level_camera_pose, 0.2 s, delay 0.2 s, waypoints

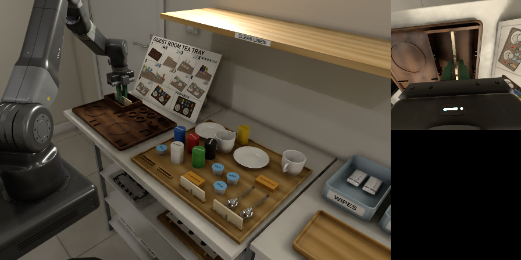R -309 559 1176, 0 100 0, 72 1 69, 15. Base. Camera 1459, 2 52 85, 100 -4 0
R423640544500600500572501569015 B500500500

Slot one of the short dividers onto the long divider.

R423633543499600500572500569015
